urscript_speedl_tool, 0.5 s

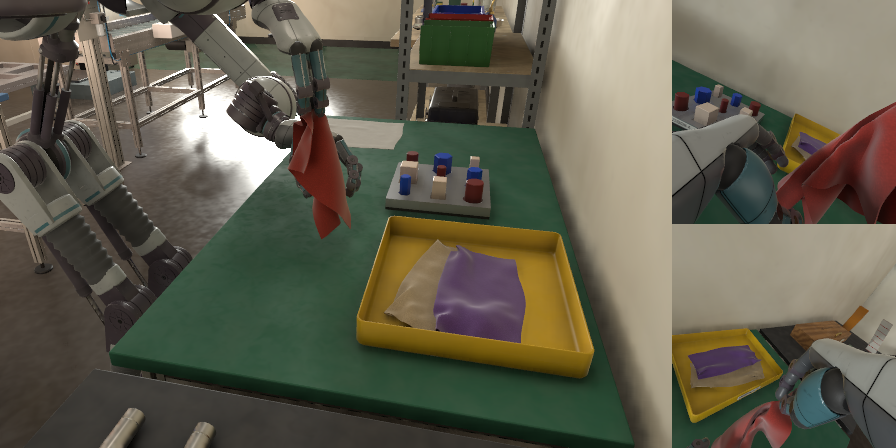R -46 233 868, 13 99 -3, 32 -7 -95, 0, tips 21 67 148, 32 81 154, 6 66 151. L -15 408 925, 21 58 -79, -97 0 -25, 62, tips 21 -17 153, 30 -99 155, 6 -99 155. Base. Camera 1303, 0 47 88, 100 0 0

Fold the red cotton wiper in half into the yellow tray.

speedl(in_tool([0.000, 0.000, 0.000, 0.00, 0.00, 0.00]), a=5) # right
rq_move(255) # right
set_thumb([0.000, 0.000, 0.000]) # right
set_index([0.000, 0.000, 0.000]) # right
set_middle([0.000, 0.000, 0.000]) # right
speedl(in_tool([-0.001, 0.001, 0.012, 0.00, 0.00, 0.00]), a=5) # left
rq_move(121) # left
set_thumb([0.000, 0.000, 0.000]) # left
set_index([0.000, 0.000, 0.000]) # left
set_middle([0.000, 0.000, 0.000]) # left
set_base([0.000, 0.000, 0.000])
